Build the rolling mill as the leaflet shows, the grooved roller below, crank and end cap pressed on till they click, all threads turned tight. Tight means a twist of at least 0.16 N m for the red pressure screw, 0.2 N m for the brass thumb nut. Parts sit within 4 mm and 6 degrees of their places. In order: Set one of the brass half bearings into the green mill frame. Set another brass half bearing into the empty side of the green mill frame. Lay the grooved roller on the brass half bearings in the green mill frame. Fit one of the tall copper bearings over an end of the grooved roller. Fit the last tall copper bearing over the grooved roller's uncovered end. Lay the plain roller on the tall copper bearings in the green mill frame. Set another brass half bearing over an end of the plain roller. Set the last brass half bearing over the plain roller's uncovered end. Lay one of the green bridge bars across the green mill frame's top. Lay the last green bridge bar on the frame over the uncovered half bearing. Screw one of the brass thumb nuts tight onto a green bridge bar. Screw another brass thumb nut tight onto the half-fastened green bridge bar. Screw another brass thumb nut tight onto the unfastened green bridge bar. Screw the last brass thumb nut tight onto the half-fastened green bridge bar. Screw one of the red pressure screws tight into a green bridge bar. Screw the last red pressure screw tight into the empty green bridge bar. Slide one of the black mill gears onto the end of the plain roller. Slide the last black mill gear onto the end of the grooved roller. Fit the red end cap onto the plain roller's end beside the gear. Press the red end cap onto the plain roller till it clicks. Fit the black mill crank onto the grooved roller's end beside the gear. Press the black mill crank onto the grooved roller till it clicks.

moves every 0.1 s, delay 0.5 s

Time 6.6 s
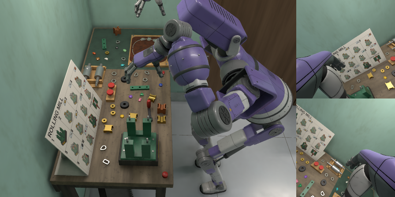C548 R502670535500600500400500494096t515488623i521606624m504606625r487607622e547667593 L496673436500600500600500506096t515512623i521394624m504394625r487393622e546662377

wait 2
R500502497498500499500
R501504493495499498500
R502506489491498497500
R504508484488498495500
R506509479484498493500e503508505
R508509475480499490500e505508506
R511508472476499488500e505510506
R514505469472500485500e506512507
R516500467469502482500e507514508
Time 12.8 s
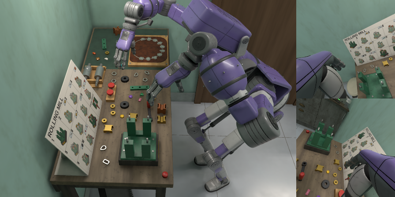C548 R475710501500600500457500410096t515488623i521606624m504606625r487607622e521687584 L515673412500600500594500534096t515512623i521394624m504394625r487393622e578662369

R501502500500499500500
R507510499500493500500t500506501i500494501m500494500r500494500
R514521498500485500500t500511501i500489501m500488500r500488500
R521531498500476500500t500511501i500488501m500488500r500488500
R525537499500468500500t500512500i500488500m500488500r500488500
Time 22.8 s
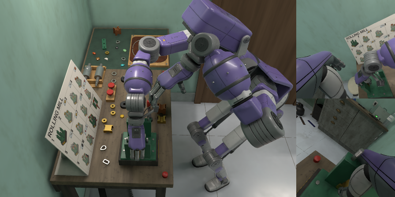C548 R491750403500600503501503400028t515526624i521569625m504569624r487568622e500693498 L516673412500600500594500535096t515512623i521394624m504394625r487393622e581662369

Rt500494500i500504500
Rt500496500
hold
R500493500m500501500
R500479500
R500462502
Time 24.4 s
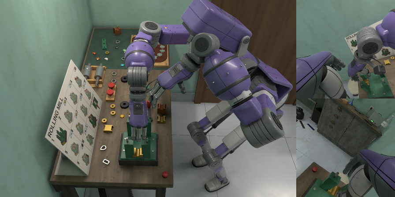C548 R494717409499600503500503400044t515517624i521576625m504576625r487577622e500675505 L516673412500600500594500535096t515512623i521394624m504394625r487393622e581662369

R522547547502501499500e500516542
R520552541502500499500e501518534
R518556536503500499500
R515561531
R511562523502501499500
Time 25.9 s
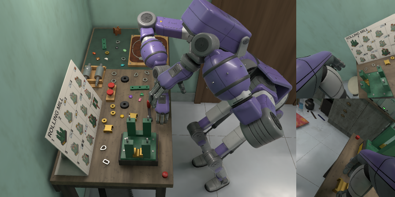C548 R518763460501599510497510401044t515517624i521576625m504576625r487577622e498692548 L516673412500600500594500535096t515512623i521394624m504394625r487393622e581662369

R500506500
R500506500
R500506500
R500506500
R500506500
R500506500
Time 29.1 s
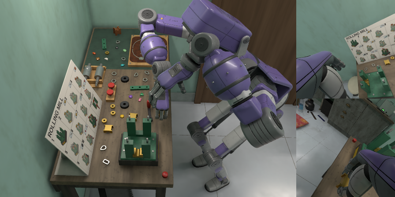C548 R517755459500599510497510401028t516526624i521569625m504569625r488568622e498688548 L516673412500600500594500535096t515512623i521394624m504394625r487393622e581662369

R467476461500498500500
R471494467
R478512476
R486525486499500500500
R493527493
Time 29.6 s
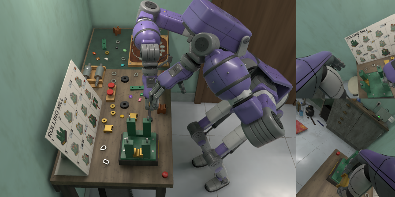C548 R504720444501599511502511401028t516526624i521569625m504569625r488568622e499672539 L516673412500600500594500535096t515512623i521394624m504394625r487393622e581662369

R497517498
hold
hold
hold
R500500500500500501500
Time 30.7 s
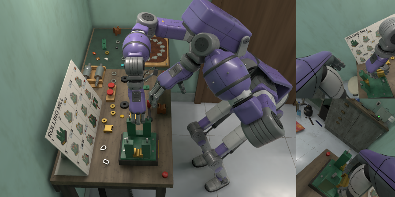C548 R492726430501599510504510401028t516526624i521569625m504569625r488568622e497678523 L516673412500600500594500535096t515512623i521394624m504394625r487393622e581662369

R501504500e499504499
R500502500
hold
hold
Rm500494497
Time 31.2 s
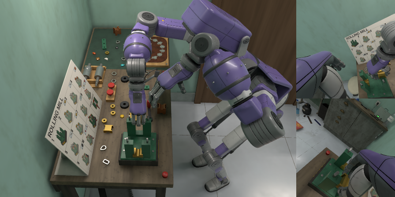C548 R492729430499600509503509400028t516526624i521569625m504569625r488568622e497677524 L516673412500600500594500535096t515512623i521394624m504394625r487393622e581662369

R500504500
R500515500
R500526500
R500531500
R500532500e498513498
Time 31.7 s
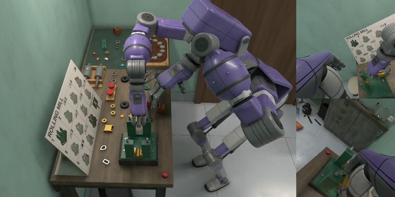C548 R492730430499600509503509400028t515526624i521569625m504569625r488568622e497678524 L516673412500600500594500535096t515512623i521394624m504394625r487393622e581662369

R501529500500500501500e499509500
R501524501
R500517500
R500511500
R500504500
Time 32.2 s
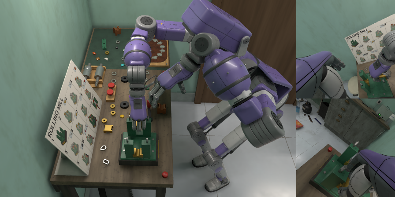C548 R492739430499600509503509400028t515526624i521569625m504569624r488568622e496683523 L516673412500600500594500535096t515512623i521394624m504394625r487393622e581662369

hold
hold
Rt500513497i500491498m500496499r500497499
Rt500502500i500499500m500499500r500499500
Rt500499500i500501500m500501500r500501500
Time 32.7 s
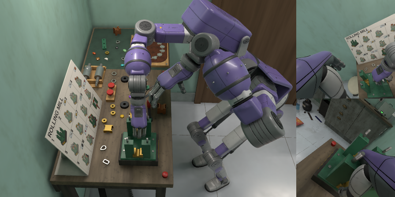C548 R492750430498600510503510400028t515526624i521569625m504569624r488568622e495687523 L516673412500600500594500535096t515512623i521394624m504394625r487393622e581662369

Rt500499500i500502500m500502500r500502500
Rt500499500i500502500m500502500r500503500
Rt500498500i500502500m500503500r500503500
Rt500493500i500505500m500505500r500507500
Ri500504500
Rt500496500m500502501
Rm500501501
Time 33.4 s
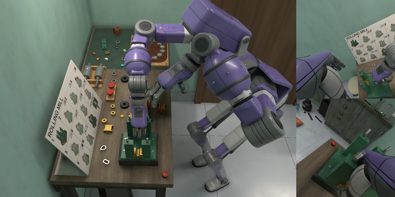C548 R492750430498600509503509400032t515524624i521571625m504571624r487570622e495688523 L516673412500600500594500535096t515512623i521394624m504394625r487393622e581662369

R500495500
R500482500
R500465500
R500448500e504474502
R500440500e505471500
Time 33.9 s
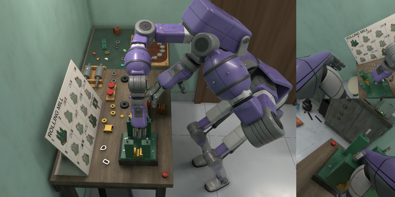C548 R492750430498600509503509400043t515517624i521576625m504576625r487577622e495688523 L516673412500600500594500535096t515512623i521394624m504394625r487393622e581662369

R500434500e507468499
R500440500e507473496
R500447500e507476495
R500463500
R500483500
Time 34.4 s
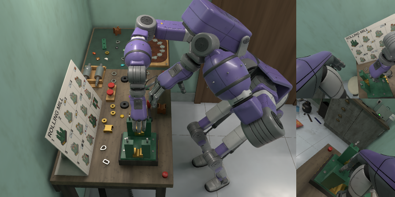C548 R492738430498600509503509400044t515517624i521576625m504576625r487577622e496682524 L516673412500600500594500535096t515512623i521394624m504394625r487393622e581662369

hold
hold
hold
hold
B507501500
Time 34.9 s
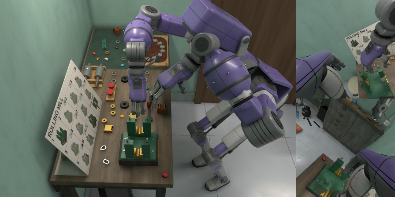C548 R492708430498600509503509400044t515517624i521576625m504576625r487577622e499669523 L516673412500600500594500535096t515512623i521394624m504394625r487393622e581662369

B521502500
B538503500
B549504500
B552504500
B545504500
B531503501
B513502501
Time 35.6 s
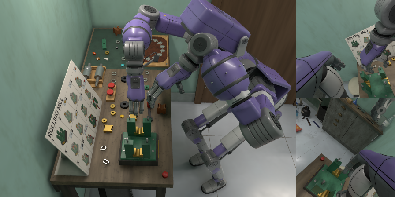C548 R490707429498600509503509400044t515517624i521576625m504576625r487577622e496668521 L514673411499600500594501535096t515512623i521394624m504394625r487393622e578662368

hold
hold
hold
hold
hold
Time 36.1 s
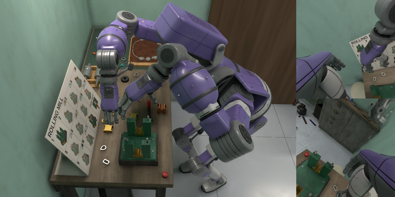C548 R467708418499600510503510401044t515517624i521576625m504576625r487577622e476668511 L491674400500600500594500535096t515512623i521394624m504394625r487393622e558662358

hold
hold
Rt500499500i500502500
Rt500493502i501509502m501505501r500494498
Rt500483501i502519501m501515501r501478487
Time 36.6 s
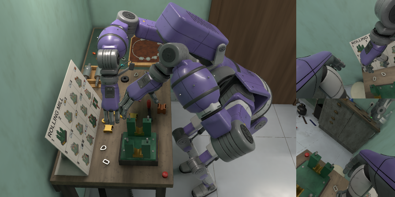C548 R468708419498600509503509400044t515517624i521576625m504576625r487577622e475668511 L492673400500600500594500535096t515512623i521394624m504394625r487393622e558662358

Rt500476499i502521500m502524501r502466467
Rt500478497i502519497m502524499r502472453
Rr502486464
Rr501497482
Rr501499493
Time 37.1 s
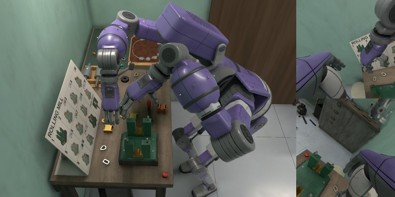C548 R468708419498600509503509400053t515513625i521583627m504579626r487573620e475668511 L492673400500600500594500535096t515512623i521394624m504394625r487393622e557662358

Ri500501500r500501495
R498500506500501500500t500510501i500491501m500495500
R492499519499504500500t500516502i500485502m500490500
R486499536498508500500t500516501i500486501m500488500
R480499551498513500500t500513500i500488500m500488500e504501553
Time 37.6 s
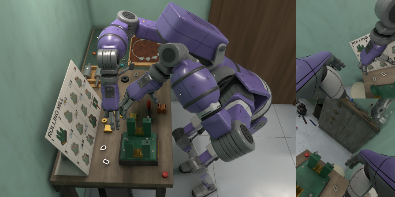C548 R468708419498600509503509400096t515488623i524605624m506606625r490539570e475668511 L492673400500600500594500535096t515512623i521394624m504394625r487393622e557662358

R477500561498517500500t500511500i500490500m500488500e509502562
R476500565497520500500t500506500i500490500m500488500e514504563
R476501565497522500500t500506500i500496500m500489500e518508561
R475503565497524501500i500496500m500495500e522511558
R475504565497525501500t500499500i500499500m500499500e525513553
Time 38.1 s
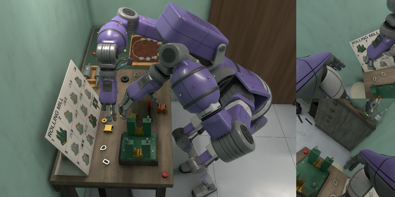C548 R464708429499600508495508400074t515504625i524590626m506595625r490540566e475669519 L492673400500600500594500535096t515512623i521394624m504394625r487393622e557662358

R475505565496527502500t500505499i500495499m500497499r500500499e528514549
R475506564497527502500t500501500i500499500m500498500r500499500
R475508565497528503500t500505500i500497500m500497500r500500499
R475511564497528503500t500499500i500501500m500500501r500500501
R474513563498527503500t500499500i500501500m500501500
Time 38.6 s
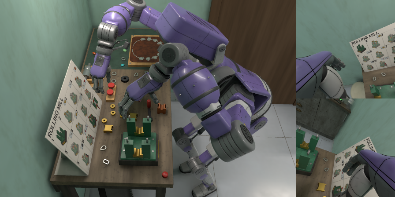C548 R452709462499600502457501410050t515514624i524580626m506580625r490540566e483672550 L492673400500600500594500535096t515512623i521394624m504394625r487393622e557662358

R474515563498527504500m500501500
R474517561498526504500
R474522560499525504500
R474527557500524504500
R475534551500522504500
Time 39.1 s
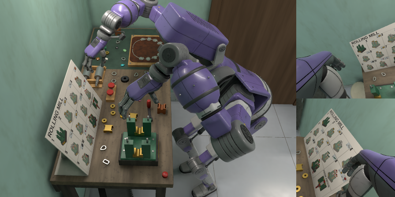C548 R439713496495600496419493441046t515517624i524577625m506578626r490540566e498682573 L492673400500600500594500535096t515512623i521394624m504394625r487393622e557662358

R475543545500520503500
R479550534500516503500
R483554519500511502500
R488554508500507501500
R491545501
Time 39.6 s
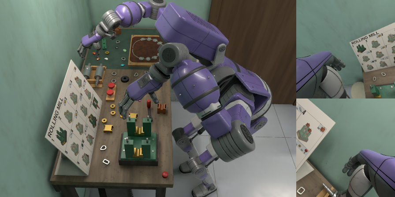C548 R425724527486599498402486483048t515515624i524578625m506578625r490540567e510691582 L492673400500600500594500535096t515512623i521394624m504394625r487393622e557662358

R494533499
R497515499
R500504499
hold
hold
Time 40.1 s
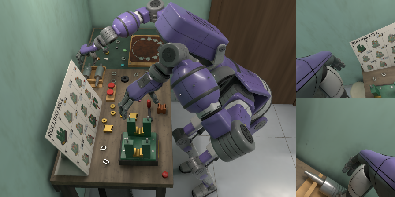C548 R416750540483599501402483505048t515515624i524578625m506578625r490540567e510695582 L492673400500600500594500535096t515512623i521394624m504394625r487393622e557662358

R500501500
R499503499
R499504499
R499505499
R499506499
R499506500
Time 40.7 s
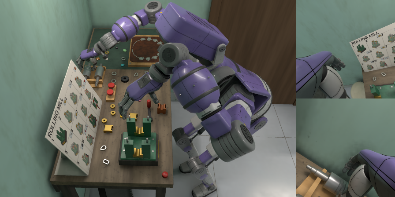C548 R415756539483599501402483505048t515515624i524578625m506578625r490540567e507696581 L492673400500600500594500535096t515512623i521394624m504394625r487393622e557662358

R499506500e497498499
R499506500e497497498
R498505500500500501500
R499506500
R499507500
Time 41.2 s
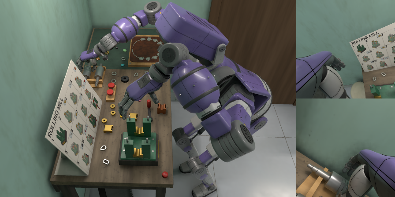C548 R414758539483599501402483505048t515515624i524578625m506578625r490540567e507696580 L492673400500600500594500535096t515512623i521394624m504394625r487393622e557662358

R499506500
R499506500
R499506500
R499506500
R499506500
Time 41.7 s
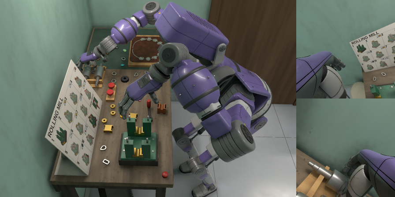C548 R414761539482598501402482505048t515515624i524578625m506578625r490540567e505696580 L492673400500600500594500535096t515512623i521394624m504394625r487393622e558662358

R500505500
Rt500498500
Rt500497500
hold
Rt500499501i500499500m500499500
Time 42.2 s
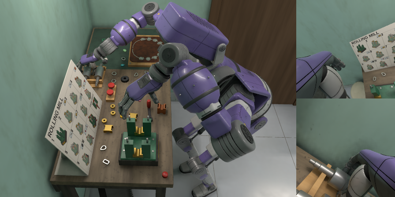C548 R413764539482598501402482505047t515516624i524578625m506578625r490540567e504696579 L492673400500600500594500535096t515512623i521394624m504394625r487393622e558662358

Rt500504500i500493500m500493500
Rt500505500i500489500m500489500
Rt500505500i500495500m500495500
Rt500503499i500499499m500499499r500500499
Rt501516496i499493498m500494497r500500497
Rt502528491i498486496m500487495
Rt503533489i498483496m499484494r500500497
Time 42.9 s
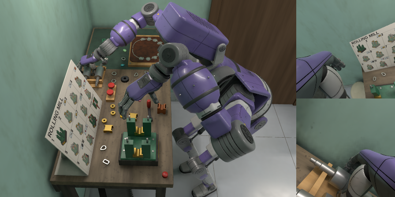C548 R413765539483598501402483505042t515519625i524576626m506576625r490540567e504696579 L492673400500600500594500535096t515512623i521394624m504394625r487393622e558662358

Rt503531490i498483496r500500497
Rt503532490i498482496m499483495r500500497
Rt503532489r500500497
Rr500500497
hold
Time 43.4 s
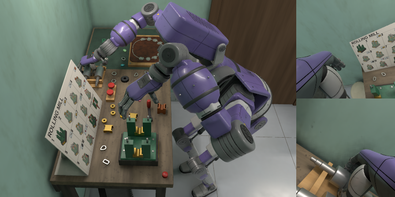C548 R413766539482598501402482505035t515523624i524572625m507573625r490540564e504697579 L492673400500600500594500535096t515512623i521394624m504394625r487393622e558662358

Rm500484494r500501497
hold
hold
Rr500501499
hold
R500497501
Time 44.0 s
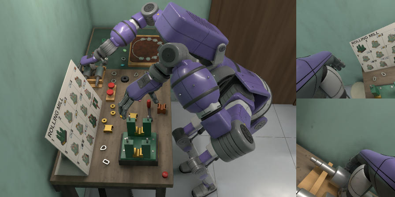C548 R413766539482598501402482505034t515523624i524571625m506572625r490540559e504697579 L492673400500600500594500535096t515512623i521394624m504394625r487393622e558662358

Rr500501499
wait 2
R500485500
R501472499
R503461494500496500500
R509457489500492499500
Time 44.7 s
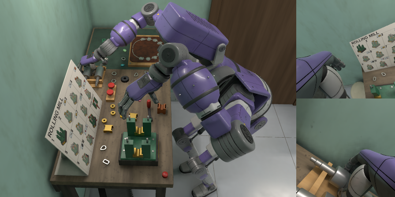C548 R413766539482598501402482505034t515522624i524571625m507572625r490543556e504696579 L492673400500600500594500535096t515512623i521394624m504394625r487393622e558662358

R516454479500486498500
R523452469501479497500
R529454462501473496500
R532454458501469495500
R533456456502467495500
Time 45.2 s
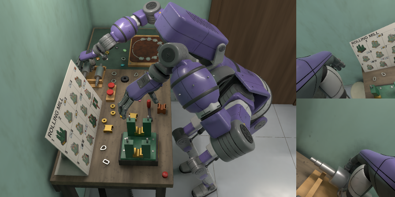C548 R413757539483598501402483503034t515522624i524571625m507572625r490543555e506695580 L492673400500600500594500535096t515512623i521394624m504394625r487393622e557662358

R532458455502466495500
R533459454502466496500e485485490 Le501500500
R534459453503466496500
R534460455503470497500
R532464457503475497500
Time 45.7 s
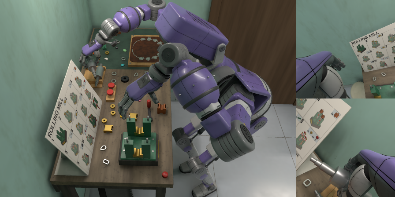C548 R425736523489599497407488465034t515522624i524571626m507572625r490543555e510693583 L492673400500600500594500535096t515512623i521394624m504394625r487393622e558662358

R527470464502481498500
R521477472502487498500
R511486485
R504493494
hold
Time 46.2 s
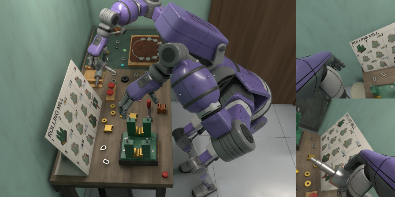C548 R444714498498600498444497417034t515522624i524571626m507572625r490543555e503686577 L492673400500600500594500535096t515512623i521394624m504394625r487393622e558662358

R500497500499500500500
R500497500
hold
hold
hold
